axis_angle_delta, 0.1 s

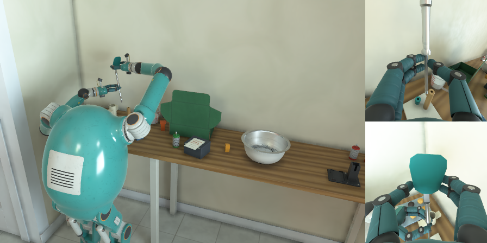R 623 182 400, 37 92 -15, 92 -38 -2, 50, tips 0 -33 145, 12 33 146, -12 34 146. L 609 170 255, 81 -59 -1, -58 -80 16, 3, tips 0 10 145, 12 -10 147, -12 -9 146. Base. Camera -1167 -846 1027, 85 27 -45, 32 -95 3

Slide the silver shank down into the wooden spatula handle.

right position: 0.0 0.0 -0.3; gripper: 3.4; thumb: 0.0 0.4 -0.1; index: 0.0 -0.2 0.0; middle: 0.0 -0.5 0.0
left position: 0.0 0.0 0.1; rotation: 0.27 -0.96 -0.06 0.1; gripper: 0.0; thumb: 0.0 -1.1 -0.5; index: 0.0 1.1 -0.5; middle: 0.0 0.7 -0.2
base: 0.0 0.0 0.0
